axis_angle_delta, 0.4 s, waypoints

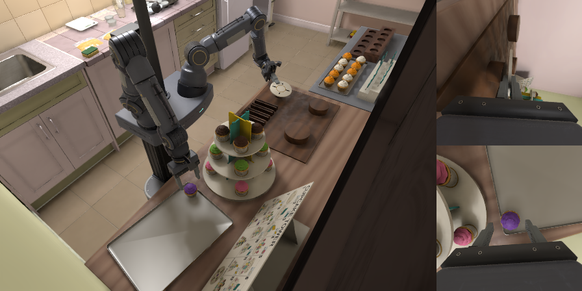R 418 -317 91, 17 -4 -99, -26 -97 0, 69. L 383 487 66, 80 -56 -21, 17 -12 98, 5. Base. Camera 920 -751 988, -42 53 -73, 81 58 -4

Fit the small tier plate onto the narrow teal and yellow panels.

right position: 0.0 0.0 0.0
left position: 0.1 -0.4 2.9; rotation: -0.52 -0.85 0.00 4.0; gripper: 0.0
base: 0.0 0.0 0.0
